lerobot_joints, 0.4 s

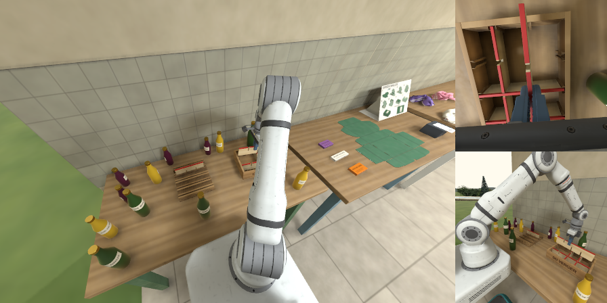R joints 32 40 95 4 47 -117, 550 -292 134, 0 6 -100, 99 -14 0, 4. Torso joints 536. Base. Camera -1 118 770, 65 -27 -71, -39 -92 0
{"j1.pos": 32.0, "j2.pos": 39.9, "j3.pos": 94.5, "j4.pos": 4.3, "j5.pos": 47.3, "j6.pos": -117.1, "grip.pos": 3, "t1.pos": 535.7, "forward.pos": 0.0, "left.pos": 0.0, "turn_left.pos": 0.0}

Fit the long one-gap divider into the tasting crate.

{"j1.pos": 32.2, "j2.pos": 40.1, "j3.pos": 94.4, "j4.pos": 3.7, "j5.pos": 46.8, "j6.pos": -117.4, "grip.pos": 0, "t1.pos": 535.7, "forward.pos": 0.0, "left.pos": 0.0, "turn_left.pos": 0.0}
